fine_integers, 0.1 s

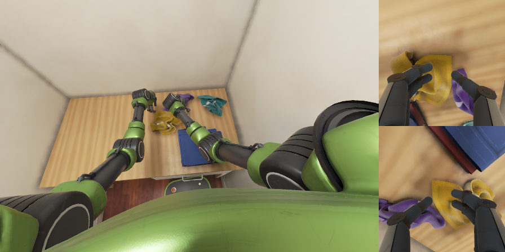R 609 -60 927, 0 0 -100, -71 70 0, 36, tips 0 -27 145, 12 26 146, -12 26 146. L 699 122 928, 0 0 -100, 92 -39 0, 36, tips 0 27 146, 12 -26 146, -12 -26 147. Base. Head -12 64. Camera 97 -12 1775, 43 -9 -90, -21 -98 0
60872,-5982,92722,12077,-28982,45,3597,0,-2696,14547,1151,2617,14644,-1152,2605,14625,69889,12234,92771,26182,17318,17,3581,0,2695,14565,1151,-2598,14643,-1151,-2594,14658,0,0,0,-2111,11161

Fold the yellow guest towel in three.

60765,-6001,90238,12074,-28991,41,3610,0,-2702,14543,1152,2628,14639,-1151,2616,14619,69796,12206,90263,26177,17319,23,3595,0,2702,14561,1151,-2609,14637,-1151,-2605,14652,-7,-2,0,-2104,11162
